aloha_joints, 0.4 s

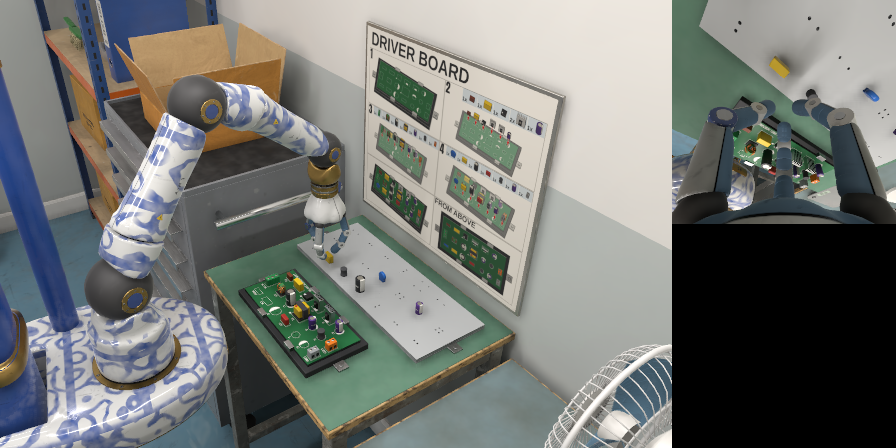R joints -22 30 -2 99 1 52 87, 503 163 66, 0 0 -100, 37 -93 0, 24, tips 0 -20 146, 17 10 146, -17 10 147. Torso joints 469. Base. Camera 92 -901 879, 32 77 -55, 92 -38 -1
[-0.387, 0.519, -0.043, 1.728, 0.025, 0.901, 1.526, 0.17, 0.000, -0.020, 0.146, 0.017, 0.010, 0.146, -0.017, 0.010, 0.147, 0.469, 0.000, 0.000, 0.000]

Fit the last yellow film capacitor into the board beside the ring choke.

[-0.474, 0.641, -0.082, 1.604, 0.057, 0.892, 1.763, 0.17, 0.000, -0.019, 0.146, 0.016, 0.009, 0.147, -0.017, 0.010, 0.147, 0.469, 0.000, 0.000, 0.000]
